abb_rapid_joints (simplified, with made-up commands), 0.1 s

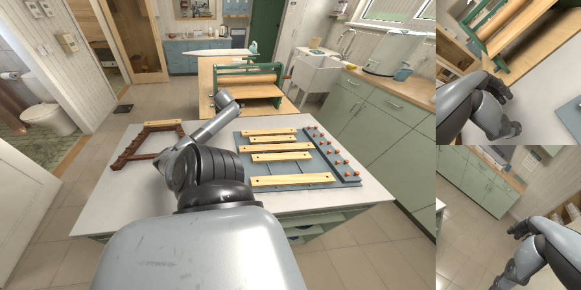R joints 80 53 -44 95 -116 94 -129, 586 -68 339, 0 0 -100, 100 0 0, 96, tips 17 -13 122, 29 106 123, 6 107 125, -18 107 121. L joints -32 39 49 102 20 -78 51, 174 781 93, -1 5 -100, -3 -100 -5, 45, tips 17 -16 124, 26 -77 125, 6 -78 125, -13 -40 66. Torso joints 709. Base. Head 83 45. Camera 60 81 587, 9 70 -70, 99 -12 0
T_ROB_R: MoveAbsJ [79.8,53.2,-44.2,94.6,-116.5,93.9,-129.3], v10, fine, tool0;
T_ROB_R: g_MoveTo 96.0;
T_ROB_R: Set_thumb [16.8,-12.7,121.9];
T_ROB_R: Set_index [29.1,106.0,123.5];
T_ROB_R: Set_middle [5.6,107.0,124.6];
T_ROB_R: Set_ring [-18.0,106.8,121.1];
T_ROB_L: MoveAbsJ [-32.4,38.7,49.3,101.6,19.8,-78.2,51.4], v10, fine, tool0;
T_ROB_L: g_MoveTo 45.2;
T_ROB_L: Set_thumb [17.0,-15.8,123.6];
T_ROB_L: Set_index [26.3,-77.4,124.8];
T_ROB_L: Set_middle [5.6,-77.6,124.9];
T_ROB_L: Set_ring [-13.1,-40.1,66.3];
Set_torso [709.0];
Set_base [0.0,0.0,0.0];
Set_head [83.1,44.7];

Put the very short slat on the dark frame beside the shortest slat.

T_ROB_L: MoveAbsJ [-27.6,40.8,44.2,102.2,17.6,-82.3,55.6], v400, fine, tool0;
T_ROB_L: g_MoveTo 45.4;
T_ROB_L: Set_thumb [17.1,-15.5,123.6];
T_ROB_L: Set_index [26.4,-77.5,124.8];
T_ROB_L: Set_middle [5.6,-77.7,124.9];
T_ROB_L: Set_ring [-13.4,-40.9,65.5];
